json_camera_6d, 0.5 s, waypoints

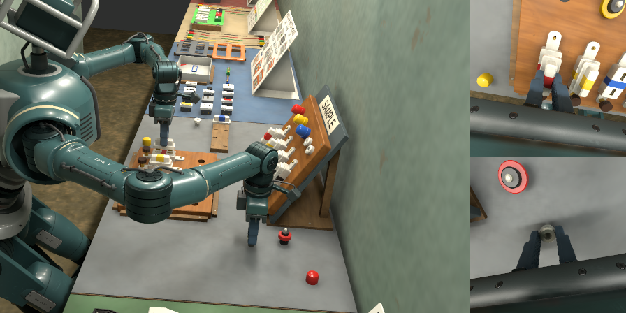R 42 188 1301, -8 88 46, -2 46 -89, 24. L -206 -49 1597, -8 88 46, -2 46 -89, 14. Base. Camera 1595, 8 -88 -46
{"right": {"position": [0.042, 0.188, 1.301], "rotation": [0.997, 0.077, 0.020, -0.017, 0.462, -0.887], "gripper": 0.024}, "left": {"position": [-0.206, -0.049, 1.597], "rotation": [0.997, 0.078, 0.020, -0.019, 0.460, -0.888], "gripper": 0.014}, "base": [0.000, 0.000, 0.000]}

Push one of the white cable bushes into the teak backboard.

{"right": {"position": [0.042, 0.188, 1.301], "rotation": [0.997, 0.076, 0.020, -0.018, 0.463, -0.886], "gripper": 0.000}, "left": {"position": [-0.207, -0.041, 1.601], "rotation": [0.996, 0.087, 0.014, -0.028, 0.466, -0.884], "gripper": 0.000}, "base": [0.000, 0.000, 0.000]}
